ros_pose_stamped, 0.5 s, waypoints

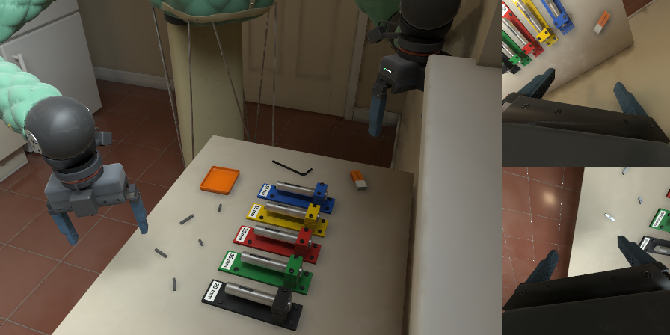R 795 -521 895, 1 11 -99, 33 94 10, 110. L 887 1 1026, 0 0 -100, 0 100 0, 110. Camera 1365 -520 1404, -73 34 -59, 43 90 0
right_pose: {position: {x: 0.7946, y: -0.5215, z: 0.8953}, orientation: {x: -0.166, y: -0.985, z: -0.053, w: 0.004}}
right_gripper: {position: 0.1100}
left_pose: {position: {x: 0.8873, y: 0.0013, z: 1.0262}, orientation: {x: 0.000, y: -1.000, z: -0.002, w: 0.001}}
left_gripper: {position: 0.1100}

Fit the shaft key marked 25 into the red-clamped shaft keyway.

right_pose: {position: {x: 0.8785, y: -0.4394, z: 0.9274}, orientation: {x: -0.123, y: -0.992, z: 0.000, w: 0.003}}
left_pose: {position: {x: 0.8874, y: 0.0012, z: 1.0262}, orientation: {x: 0.000, y: -1.000, z: -0.002, w: 0.001}}
